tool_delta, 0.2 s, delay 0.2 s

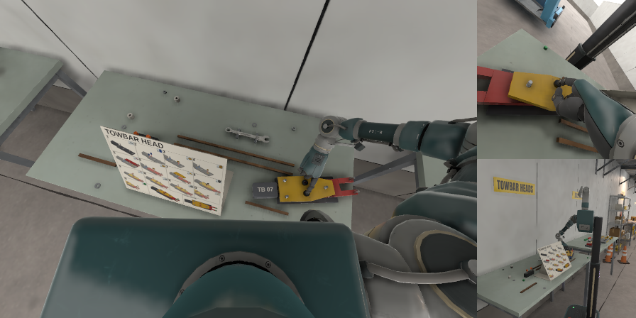R 281 677 191, -1 100 -5, -41 -5 -91, 0, tips 33 78 95, 31 118 118, 5 40 64, -10 37 59, -22 38 54. Base. Head 1 69. Camera 731, 0 93 36, 100 0 0

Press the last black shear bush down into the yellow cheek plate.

R500498511504499501500t500500500i496486506m500500500r500500500l500500500 B500500500 E499500
